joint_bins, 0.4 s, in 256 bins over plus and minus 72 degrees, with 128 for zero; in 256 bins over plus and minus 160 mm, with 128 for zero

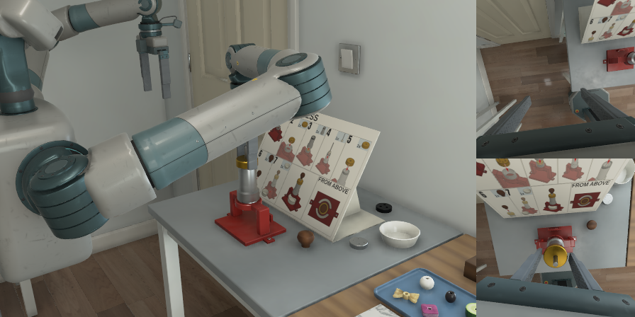R joints 108 14 -95 94 -73 88 -87, 573 19 198, 0 0 -100, -24 -97 0, 69. L joints 143 60 -123 101 117 -99 36, 517 425 321, 0 0 -100, 0 -100 0, 128. Torso joints 615. Base. Camera -90 -999 651, 50 80 -35, 84 -54 -4

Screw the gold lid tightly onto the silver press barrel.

123 129 136 129 123 134 52 137 128 128 128 128 128 128 128 255 128 128 128 128
